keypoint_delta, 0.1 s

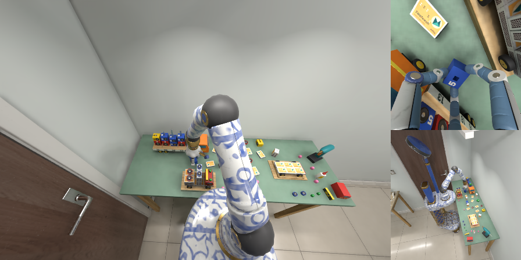R -12 755 414, 0 100 1, -89 0 -45, 40, tips 0 -24 144, 28 12 146, -27 11 145. Base. Camera 800, 0 75 66, 100 0 0

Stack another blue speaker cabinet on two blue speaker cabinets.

R499470500487501494514501507t500505498i484495494m516495494 B500500500
